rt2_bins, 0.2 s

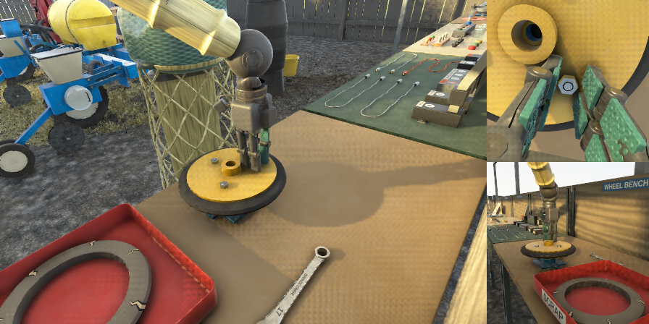R 707 -48 108, 0 0 -100, -51 86 0, 24. Base. Camera 1199 -282 462, -77 32 -55, 42 90 -7

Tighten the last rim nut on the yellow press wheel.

0 128 128 128 128 128 206 200 128 128 128
